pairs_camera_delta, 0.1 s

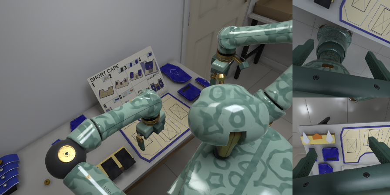R 314 -74 884, 8 67 74, -65 59 -47, 110. L 24 156 809, 8 67 74, 65 -59 47, 110. Base. Camera 1746, -8 -67 -74

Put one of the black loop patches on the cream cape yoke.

R: position x=+0 y=+0 z=-1 rotation rx=+0.1 ry=+0.0 rz=+0.0 | L: position x=+0 y=+0 z=-1 rotation rx=+0.1 ry=+0.0 rz=+0.0 | base forward=+11 left=-50 turn_left=-3.6
